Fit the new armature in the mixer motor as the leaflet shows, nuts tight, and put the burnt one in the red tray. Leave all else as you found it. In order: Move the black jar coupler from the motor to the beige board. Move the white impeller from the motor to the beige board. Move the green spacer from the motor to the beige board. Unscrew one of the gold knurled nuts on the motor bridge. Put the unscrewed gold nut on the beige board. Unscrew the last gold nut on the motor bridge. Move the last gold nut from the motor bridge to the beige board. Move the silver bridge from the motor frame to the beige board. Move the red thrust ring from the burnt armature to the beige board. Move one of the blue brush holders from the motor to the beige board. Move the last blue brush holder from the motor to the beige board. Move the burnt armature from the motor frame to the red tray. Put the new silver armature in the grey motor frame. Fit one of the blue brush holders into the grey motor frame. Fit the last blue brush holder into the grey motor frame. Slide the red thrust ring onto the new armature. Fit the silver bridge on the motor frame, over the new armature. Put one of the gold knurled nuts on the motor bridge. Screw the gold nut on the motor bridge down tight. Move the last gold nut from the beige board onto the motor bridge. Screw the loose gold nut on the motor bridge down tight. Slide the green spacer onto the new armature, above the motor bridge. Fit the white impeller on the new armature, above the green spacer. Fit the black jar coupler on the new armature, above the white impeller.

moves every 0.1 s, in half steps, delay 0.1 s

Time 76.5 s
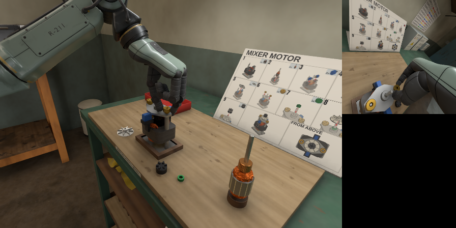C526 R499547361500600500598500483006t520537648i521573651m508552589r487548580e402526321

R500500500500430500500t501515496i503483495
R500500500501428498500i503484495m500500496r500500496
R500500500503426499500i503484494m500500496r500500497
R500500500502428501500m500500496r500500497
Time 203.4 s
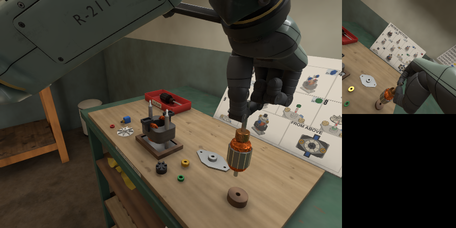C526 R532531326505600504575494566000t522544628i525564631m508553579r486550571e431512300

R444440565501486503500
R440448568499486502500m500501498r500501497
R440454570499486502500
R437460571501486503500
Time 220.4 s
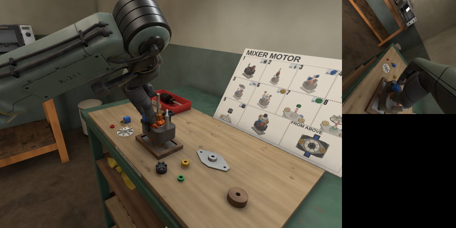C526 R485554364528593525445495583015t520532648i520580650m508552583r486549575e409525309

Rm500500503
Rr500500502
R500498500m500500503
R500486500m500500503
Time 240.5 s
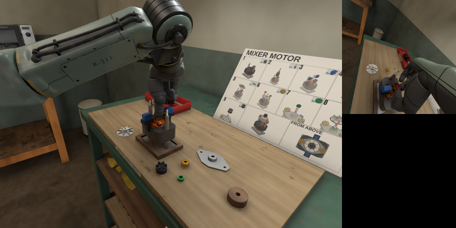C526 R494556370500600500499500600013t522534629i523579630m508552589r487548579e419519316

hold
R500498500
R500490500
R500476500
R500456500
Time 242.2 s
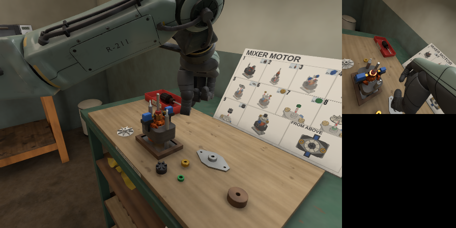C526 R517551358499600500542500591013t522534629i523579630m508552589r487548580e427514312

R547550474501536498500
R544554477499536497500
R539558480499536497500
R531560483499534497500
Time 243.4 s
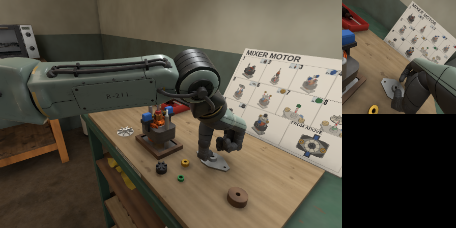C526 R531576350500600500578500563013t522534629i523579630m508552589r487548580e426515312

hold
R500506500t500496500i499504500
R500516500
R500522500
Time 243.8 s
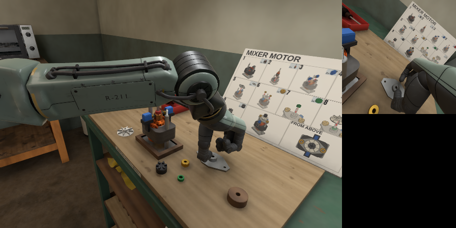C526 R531578350500600500578500563017t522531629i523582630m508552589r487548580e426515311

R497520501
R500514500
R500506500
hold
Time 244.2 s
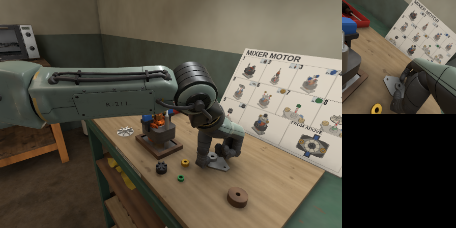C526 R531581350500600500578500563019t522530629i523583630m508552589r487548580e426515312

hold
Rt500502500i500499500
Rt500505500i500495500
hold
Ri501495500
Ri501495500
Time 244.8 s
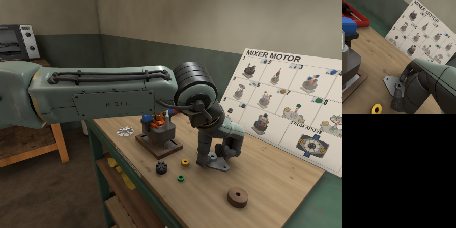C526 R531581350500600500578500563012t522534629i523579630m508552589r487548580e426515312

Rt500501500
Rt500502500i500496500
Rt500503500i500495500
Rt500500499i500499499
Rt501504497i501495497m500500498r500500497
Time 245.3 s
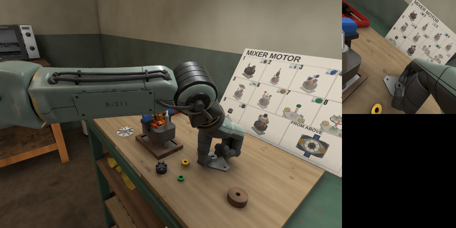C526 R531581350500600500578500563008t522536629i524574631m508552589r487548580e426515312

Rt501509496i502492496m500500496r500500496
Rt501510496i502491496
R500496500t501510496i502490496m500500496r500500496
R500482500t501510496m500500496
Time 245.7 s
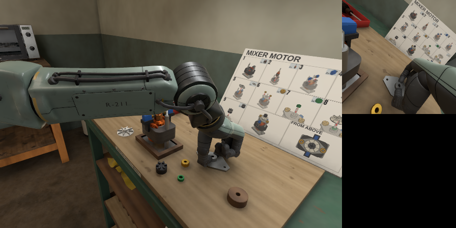C526 R531581350500600500578500563007t523537628i525573630m508552585r487548576e426515312

R497462501m500500496r500500497
R490438505t501510496m500500496r500501497
R477420511
R464412517m500500496r500501497
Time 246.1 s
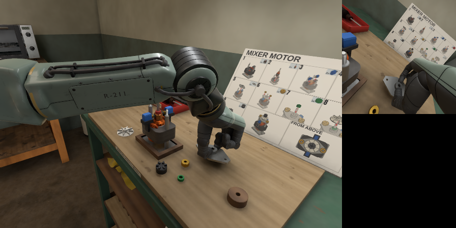C526 R529571351501600500578499563006t523537628i525573630m508552580r487549572e423517312

R454410522499502502500
R446416528m500501497r500501497
R440422532
R433430534
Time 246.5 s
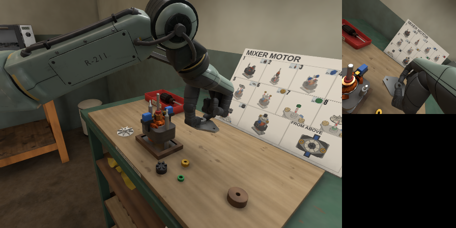C526 R518551356501600500579499562007t523537628i525573630m508553576r487550569e417521314

R428434537i501489495m500501499r500501499
R424444537
R424456537499502502500
R436482531
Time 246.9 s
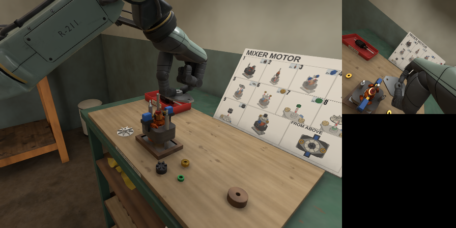C526 R502538364501600500579499562007t523537628i524573631m508554575r486551567e410524316

R454502524
R476514513
R492516504
R497512501
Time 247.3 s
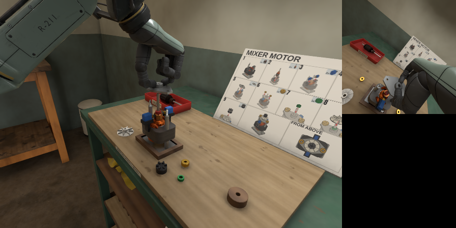C526 R494538369501600500579500561007t523537628i524573631m508554575r486551567e405526317

hold
hold
R500498500
hold
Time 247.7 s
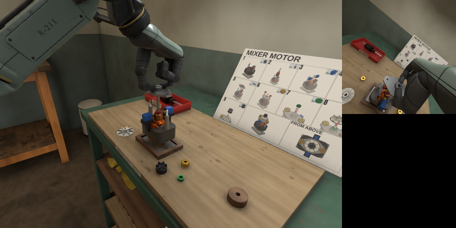C526 R494539369500600500579500561007t523537628i524573631m508554575r486551567e405526317

hold
R500502500502498501500
R500504500
R500504500502498501500
R500508500
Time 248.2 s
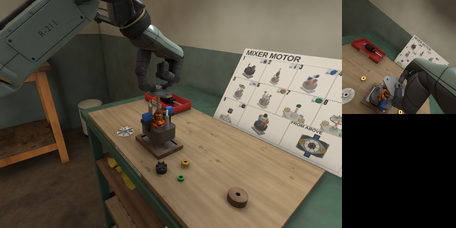C526 R494540369500600501578500562007t523537628i524573631m508554575r486551567e405526316

R500514500
R500524500
R500532500
R500528500501500498500
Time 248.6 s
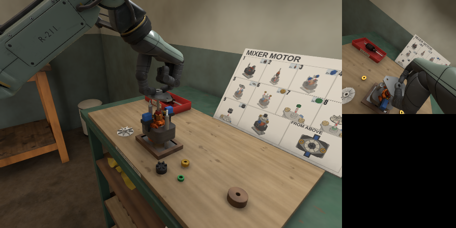C526 R494544369499600501578500562007t523537628i524573631m508554575r486551567e403527315

R500518500
R500508500
hold
hold
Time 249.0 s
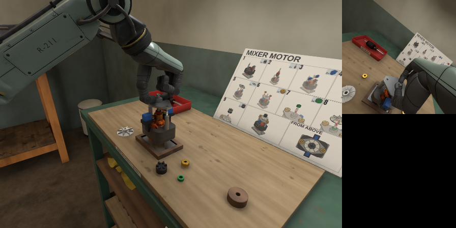C526 R494548369500600502578499562007t523537628i524573631m508554575r486551567e401527315

R500504500500502500500
R498508499
R498512499
R500516500
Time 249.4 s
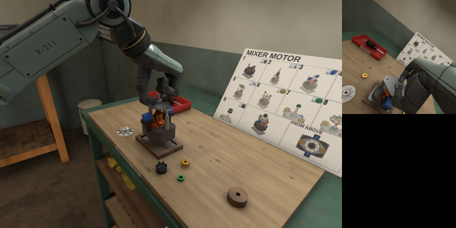C526 R494549369500600502579499562007t523537628i524573631m508554575r486551567e401527315

R500520500
R500518500
R500510500
hold
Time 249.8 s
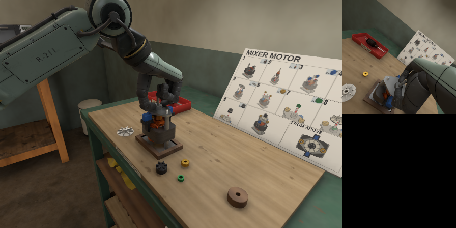C526 R494553369500600502579499562007t523537628i524573631m508554575r486551567e399528314

hold
Rt500505498i501494497
Rt500501500i500499500
Rt500499500i500501500
Rt500499500
Rt500499500i500501500
Rt500498500i500501500
Rt500494501i499505499m500500501r500500501
Rt500490501i499510499m500499506r500498506
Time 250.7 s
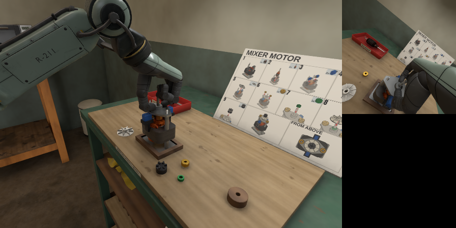C526 R494553369500600502579499562013t522533629i524576631m508554575r486551567e399528314

Rt500495500m500499507
Rt500499499i500504500m500500507r500499506
Rm500500507r500499506
Rt500502500m500500506r500499506
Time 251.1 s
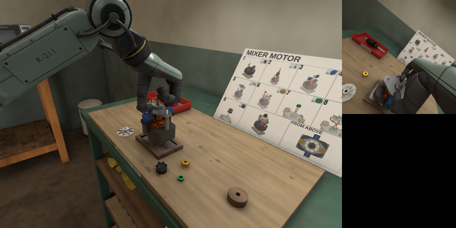C526 R494553369500600501579499562021t522528629i523584630m508553584r487549575e399528314

Rm500499505
hold
R500490500
R500476500
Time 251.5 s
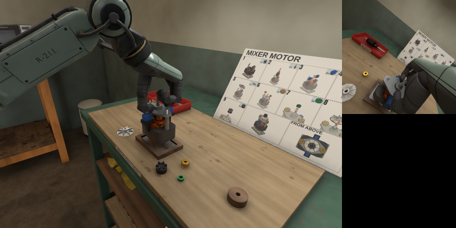C526 R494552369500600502579499562019t522530629i523583630m508552589r487548579e400528314

R500458500
R500438500
R500436500
R500452500
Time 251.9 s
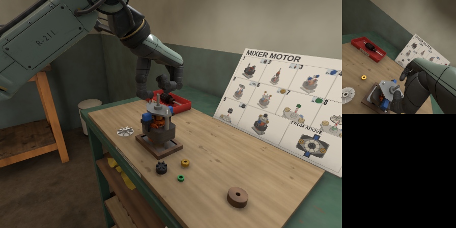C526 R494540369501600502579498562019t522530629i523583630m508552589r487548579e404526316

R500474500
R502488501
hold
hold
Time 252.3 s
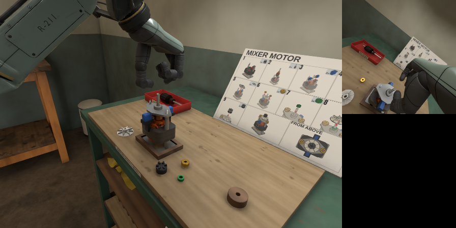C526 R494537369500600502579499562019t522530629i523583630m508552589r487548579e406525317

hold
Rt500499501i499501503
Rt500493509i497509512
Rt500478519i496525519
Rt501466518i498533515
Rt498466508i500527505
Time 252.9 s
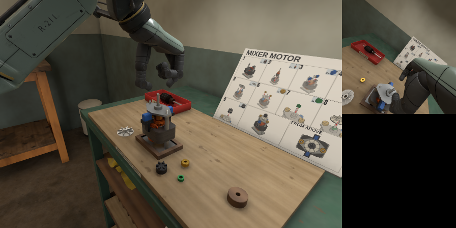C526 R494537369500600502579499562043t523515644i519603648m508552589r487548579e406525317

Rt497479500i501514499
Rt497491498i500506498
hold
Ri500503499
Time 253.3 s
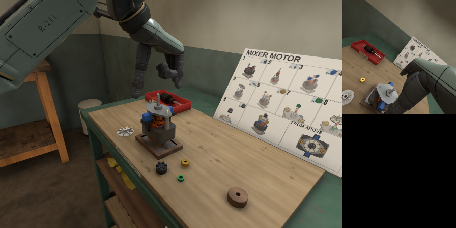C526 R494537369500600502579499562081t520487648i519623649m508552589r487548579e406525317

R497498503t500503501i500496501
R494496511t500507501i500492501
R490496522500498500500t500510501i500489501
R484500535500494500500t500511500i500493499
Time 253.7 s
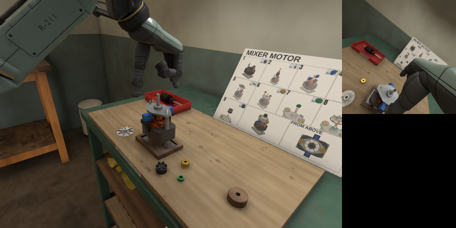C526 R493536371500600502578499562069t520494649i519613652m508552589r487548579e406525318

R479510543500490500500t500510500
R476520551500488500500t500511500i500496499
R476530551500486500500t500511500i500494500
R477540549500484500500t500511500i500491500
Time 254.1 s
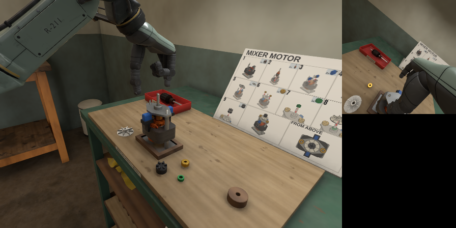C526 R488540382500600501572499569052t520508649i520606650m508552589r487548579e404525320

R478546545500486500500t500510500i500490500
R479550542500486500500t500510500i500489500
R483554538500484500500t500510500i500489500
R484558533500486500500t500509500i500489500
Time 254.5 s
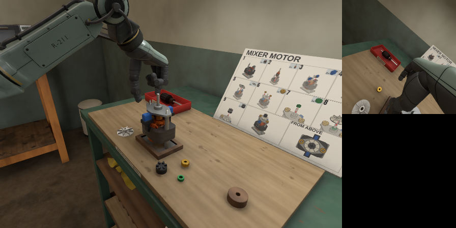C526 R483552392500600500564500577033t520520649i520593650m508552589r487548579e401526322

R486560527503486499500t500509500i500489500
R490562522503486499500t500509500i500494500
R493558514500488500500t500503500i500494500
R495548509500490500500t500503500i500496500
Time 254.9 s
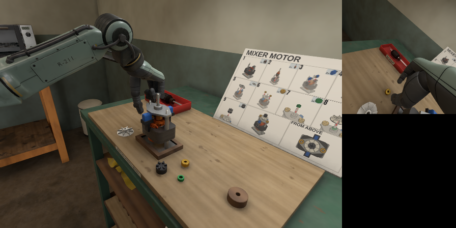C526 R481565397499600500555501583018t519530649i520583650m508552589r487548579e399527322

R499536504i500497499
R499526502t500509498i501491498m500500498r500500499
R498514499t500502500i500499500m500500501r500500501
R500504500t500505499i500496499m499500500r500500499
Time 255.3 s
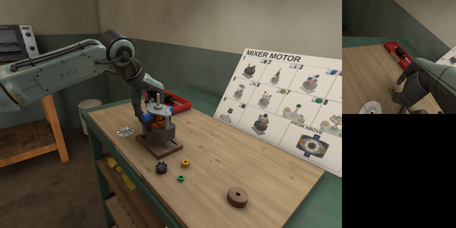C526 R480571398500600500553500584010t520535648i521576649m508552588r487548579e399527321

R500500500500498500500t500498501i500503501m500501501r500500501
hold
hold
R500512500
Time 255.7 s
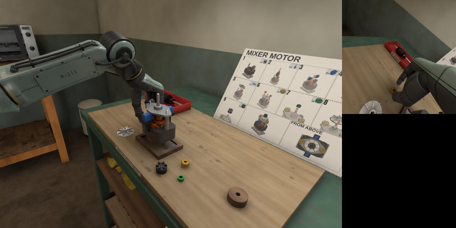C526 R480571398500600500553500585013t519534649i521579650m508553589r487548580e399527321

R500524500
R500526500
R500520500501500498500
R501512498
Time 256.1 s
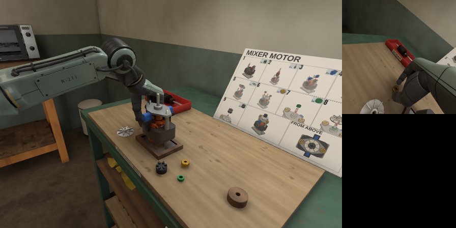C526 R481577398500600500553500585013t519534649i521579650m508553589r487548580e398527321

hold
hold
hold
Rt500505500i500496500
Rt500506500i500495500
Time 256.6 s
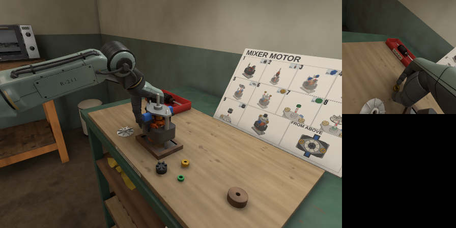C526 R481577398500600500553500585012t519534649i521578650m508553589r487548580e398527321

Rt500506500i500495500
Rt500505500i500495500
Rt501507498i501493498r500500499
Rt501513495i502486495m500500496r500500496
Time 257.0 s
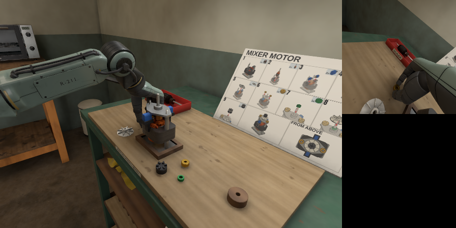C526 R481577398500600500553500585006t519538649i521575651m508553589r487548580e398527321

Rt502519493i503481493
Rm500500496r500500496
R500490500t502516495i502485495m500500496r500500497
R500474500t501510497i501491497m500500496r500500497
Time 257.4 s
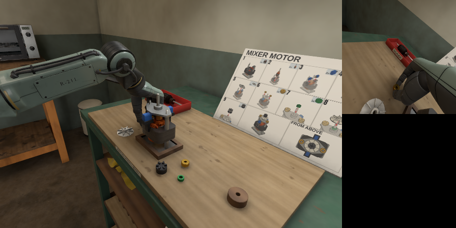C526 R481576398500600500553500585004t519540648i521573650m508553584r487549575e398527321

R500458500500492500500t501508498i501493498m500500496r500500497
R501446498500480500500m500500496r500501497
R504438495500474500500t501509498i501491498r500501497
R505432491499468502500t502511497i502489497m500500497r500501497
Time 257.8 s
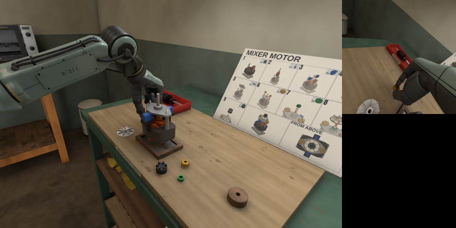C526 R481565397501600500542499591005t519539648i521574650m509553579r487549571e401526322

R505430487499466502500t502513496i502487496m500500497r500501497
R507430481499466502500t502515496i502485495m500501497r500501498
R508434475499464502500t502517495i502483494r500502499
R512438466499464502500t502518494i503482493
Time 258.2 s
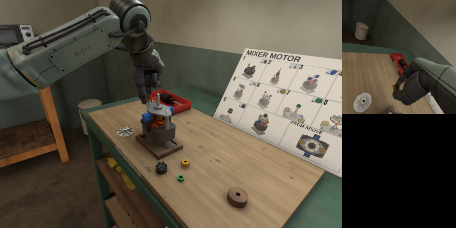C526 R482550393501600500516500599005t519540648i521573650m509554576r487551568e411522324

R514446458499466502500i503482494r500501499
R517458451499466502500
R518476447499470502500
R517496451499478502500
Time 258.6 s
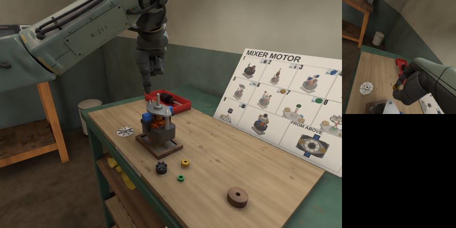C526 R485541383501600500491500600004t519540648i521573650m509554576r487552567e420517322

R512508464499486502500
R508514482t502512497i502487496
R502512494t501507499i501492498
hold
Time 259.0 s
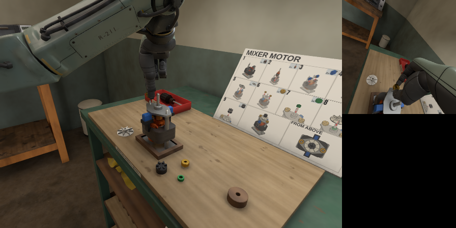C526 R487543377500600500485500599005t519539649i521573650m509554576r487552567e421517320

R500500500
hold
hold
R502504501500498500500
R502506501
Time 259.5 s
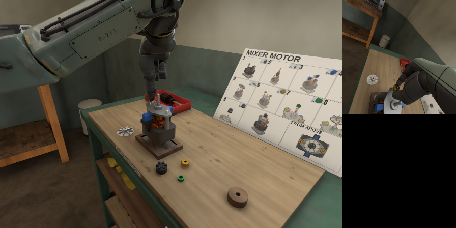C526 R487544377500600500484500599006t519539649i521574650m509554576r487552567e422517320

R502508501
R500510500
R500514500
R500514500
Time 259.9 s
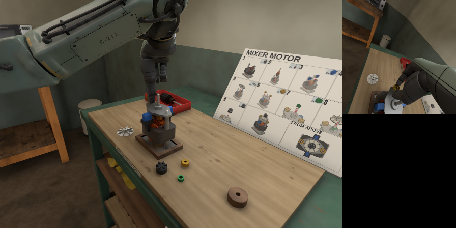C526 R487546378500600500484500599006t519539649i521574650m509554576r487552567e421517320

R500508500
hold
hold
R500502500500532500500
R500502500500562500500t502508498i501493498
